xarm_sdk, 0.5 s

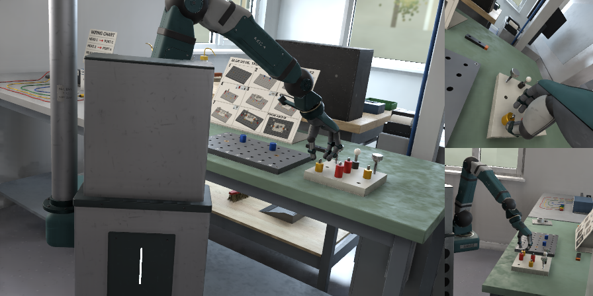R 216 -466 922, 0 0 -100, 29 -96 0, 29, tips 15 25 124, 21 68 125, 4 69 125. Base. Camera -976 -55 1272, 96 -10 -28, -8 -99 9
arm.set_servo_cartesian([216.2, -466.1, 921.6, 179.9, 0.0, 16.7])
arm.set_gripper_position(256)
arm.move_thumb(15.1, 25.1, 124.1)
arm.move_index(21.1, 68.5, 125.2)
arm.move_middle(4.2, 69.4, 125.2)
base.move(0.0, 0.0, 0.0)

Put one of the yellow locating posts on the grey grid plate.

arm.set_servo_cartesian([216.1, -467.0, 899.1, 179.9, -0.1, 16.8])
arm.set_gripper_position(127)
arm.move_thumb(15.3, 31.5, 124.2)
arm.move_index(21.1, 60.8, 125.2)
arm.move_middle(4.2, 59.7, 125.2)
base.move(0.3, 0.0, 0.0)
